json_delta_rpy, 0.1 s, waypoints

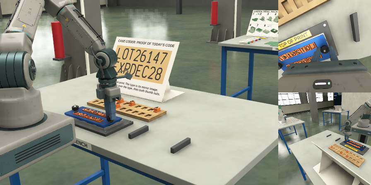R 413 -63 55, 1 -1 -100, -39 -92 0, 29. Base. Camera -540 -918 535, 76 57 -29, 59 -81 -5

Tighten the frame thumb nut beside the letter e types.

{"arm": {"position": {"x": -0.3, "y": -0.5, "z": -0.6}, "rotation": {"roll": -0.2, "pitch": -0.5, "yaw": -39.2}, "grip": 0.00}, "base": {"forward": -0.5, "left": 0.0, "turn_left": 0.0}}
